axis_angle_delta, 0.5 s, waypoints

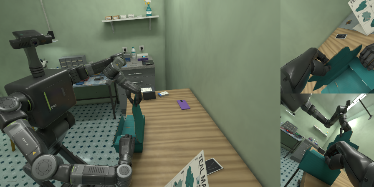R 476 -20 930, -23 78 -58, -18 56 81, 0, tips 17 51 118, 21 62 125, 4 62 125, -12 61 122, -27 63 109. L 496 117 1100, 6 0 -100, -99 -8 -6, 0, tips 16 -40 124, 22 -53 126, 5 -51 123, -12 -48 122, -28 -50 110. Base. Camera 805 -613 1548, -32 84 -44, 95 31 -8

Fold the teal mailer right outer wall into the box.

right position: -0.1 0.2 -1.4; rotation: -0.81 0.44 0.40 0.7; thumb: -0.1 -0.9 0.4; index: 0.0 -0.3 -0.1; middle: 0.0 -0.1 0.0; ring: 0.0 -0.3 0.0; little: 0.0 -0.3 0.0
left position: 0.1 0.0 -0.1; rotation: -0.72 0.58 0.39 0.2; thumb: 0.3 -3.6 -2.0; index: -0.4 2.7 -1.5; middle: 0.0 0.7 -0.4; ring: 0.1 0.5 -0.2; little: 0.0 -0.1 0.0
base: 0.1 0.1 0.0
